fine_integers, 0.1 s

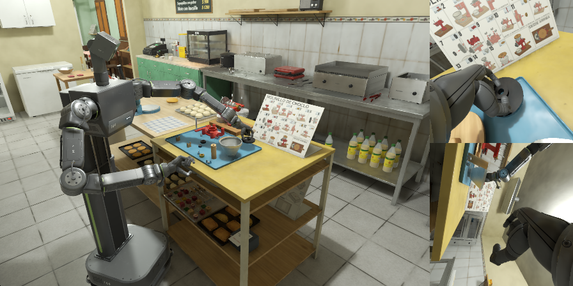R 553 -78 125, 97 17 -19, -7 89 45, 26, tips 13 13 91, 13 66 91, 6 37 62, -8 34 56, -18 33 50. L 675 433 61, 29 -18 -94, -53 -85 0, 14, tips 15 -22 91, 14 -58 92, 5 -38 53, -9 -35 47, -18 -35 43. Base. Camera 1056 -1084 765, -33 84 -42, 93 35 -3
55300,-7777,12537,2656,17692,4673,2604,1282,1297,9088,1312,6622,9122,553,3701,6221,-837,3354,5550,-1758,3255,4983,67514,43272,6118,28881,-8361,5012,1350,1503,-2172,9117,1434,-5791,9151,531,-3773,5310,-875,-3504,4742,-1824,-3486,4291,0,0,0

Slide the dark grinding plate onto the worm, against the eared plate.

55281,-7771,12514,2658,17703,4669,2649,1286,1290,9089,1277,6646,9109,554,3663,6165,-843,3346,5553,-1776,3231,4908,67475,43220,6433,28868,-8369,4989,0,1621,-4101,8179,1803,-3910,8094,533,-3775,5301,-894,-3518,4729,-1789,-3489,4276,3,0,-5
